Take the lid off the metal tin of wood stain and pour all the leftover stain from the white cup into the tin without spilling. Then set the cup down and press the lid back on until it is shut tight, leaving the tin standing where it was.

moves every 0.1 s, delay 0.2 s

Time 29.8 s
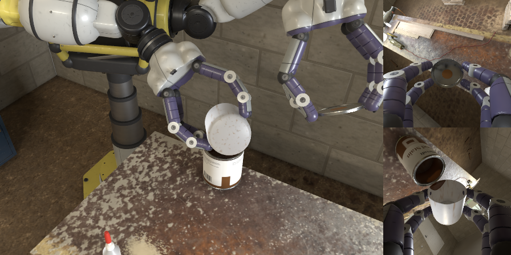C540 R522642417564550442574440530091t530442735i529558735m471558735r471444734e352590482 L575610394520581445405529509084t530555734i529445734m471447734r471555734e611563544

R501499509489497503500 Li502514498m502512498r502486498
R500500504495498502500 Li502514498m503512498r503486498
Li503515498m503512498r503486498
Li503515498m503512498r503486498
Li503515498m503512498r503486498
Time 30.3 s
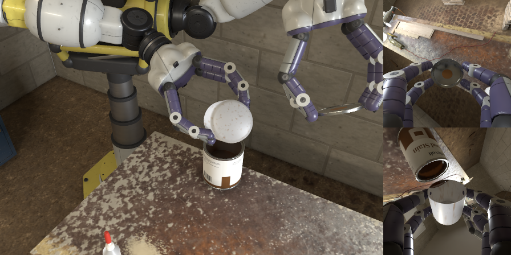C540 R523641422567539436574453549091t530442735i529558735m471558735r471444734e351587483 L575610394520581445405529508084t530555734i529445734m471447734r471555734e611563544

Li503515497m503512498r503486498
Li503515497m503512498r503486498
Li503515497m503512498r503486498
Li503514498m503512498r503486498
Li503514498m503512498r503486498
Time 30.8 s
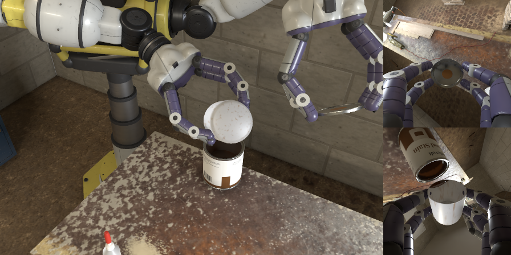C540 R523641422567539436574453548091t530442735i529558735m471558735r471444734e351587483 L575610394520581445405529508084t530555734i529445734m471447734r471555734e611563544

Li503514498m503512498r503486498
Li503515498m503512498r503486498
Li503515498m503512498r503486498
Li503515498m503512498r503486498
Li503515497m503512498r503486498
